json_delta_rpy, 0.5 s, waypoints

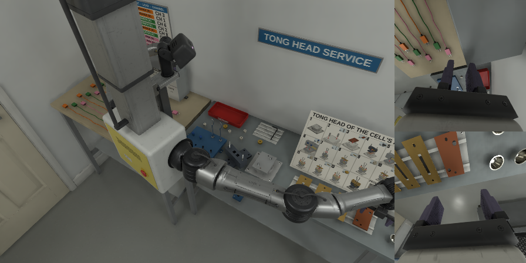R 404 -801 156, 0 0 -100, 10 -99 0, 78. L 465 390 236, 0 0 -100, 94 -33 0, 28. Base. Camera -351 -717 1215, 44 51 -74, 69 -72 -8

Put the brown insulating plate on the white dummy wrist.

{"right": {"position": {"x": -2.9, "y": -2.5, "z": 0.7}, "rotation": {"roll": -0.1, "pitch": 0.0, "yaw": -0.1}}, "left": {"position": {"x": -2.0, "y": -2.2, "z": -1.2}, "rotation": {"roll": -0.1, "pitch": 0.2, "yaw": 0.0}}, "base": {"forward": 17.7, "left": 3.0, "turn_left": 2.7}}
